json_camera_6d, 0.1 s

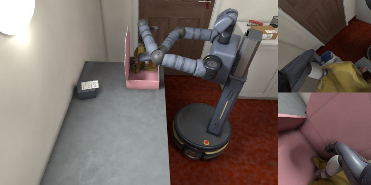R 3 -203 1634, -31 45 84, -95 -12 -29, 74, tips 15 4 125, 21 94 126, 4 91 125, -12 92 122, -28 94 107. L 46 -373 1718, -3 85 53, -13 52 -85, 2, tips 15 -33 125, 21 -50 125, 3 -50 127, -13 -47 122, -28 -49 109. Base. Camera 1879, 1 -71 -70
{"right": {"position": [0.003, -0.203, 1.634], "rotation": [0.032, 0.883, -0.468, -0.950, -0.118, -0.287], "gripper": 0.074, "thumb": [0.015, 0.004, 0.125], "index": [0.021, 0.094, 0.126], "middle": [0.004, 0.091, 0.125], "ring": [-0.012, 0.092, 0.122], "little": [-0.028, 0.094, 0.107]}, "left": {"position": [0.046, -0.373, 1.718], "rotation": [0.992, 0.094, -0.089, -0.126, 0.520, -0.845], "gripper": 0.002, "thumb": [0.015, -0.033, 0.125], "index": [0.021, -0.050, 0.125], "middle": [0.003, -0.050, 0.127], "ring": [-0.013, -0.047, 0.122], "little": [-0.028, -0.049, 0.109]}, "base": [0.000, 0.000, 0.000]}

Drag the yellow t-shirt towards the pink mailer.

{"right": {"position": [0.001, -0.203, 1.643], "rotation": [0.037, 0.883, -0.468, -0.955, -0.106, -0.276], "gripper": 0.070, "thumb": [0.015, 0.009, 0.125], "index": [0.021, 0.095, 0.126], "middle": [0.004, 0.089, 0.125], "ring": [-0.012, 0.089, 0.122], "little": [-0.028, 0.090, 0.109]}, "left": {"position": [0.046, -0.373, 1.718], "rotation": [0.992, 0.094, -0.090, -0.126, 0.520, -0.845], "gripper": 0.000, "thumb": [0.018, -0.058, 0.116], "index": [0.020, -0.038, 0.120], "middle": [0.005, -0.043, 0.123], "ring": [-0.013, -0.047, 0.122], "little": [-0.028, -0.050, 0.109]}, "base": [0.000, 0.000, 0.000]}
